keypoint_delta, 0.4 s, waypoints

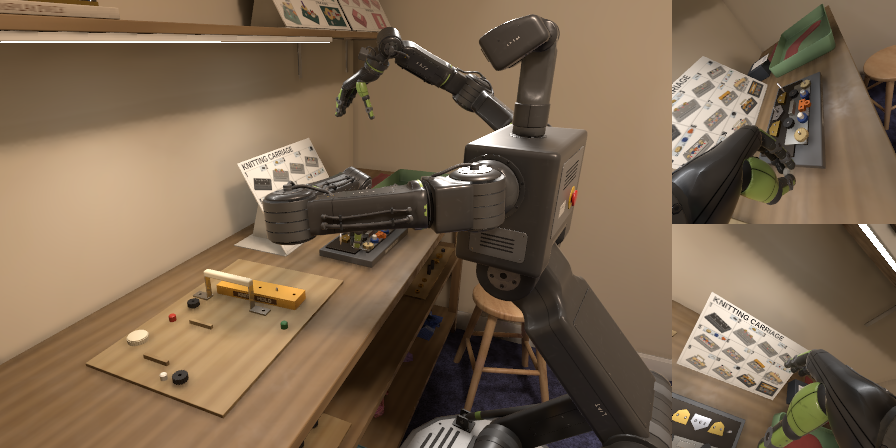R 53 189 1363, 0 100 0, -80 0 59, 96, tips 15 -12 123, 21 106 124, 4 106 125, -13 107 122, -28 104 102. L 48 492 1104, 0 100 0, 5 0 -100, 5, tips 15 -35 124, 24 -54 125, 6 -56 125, -10 -42 58, -22 -41 53. Base. Camera 574, -1 37 93, 100 1 0

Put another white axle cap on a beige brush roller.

R501500502501501500501501500t500500500 L538502569502501505494501494t500495499i499502499m500503499r500500500l500500499 B500500500
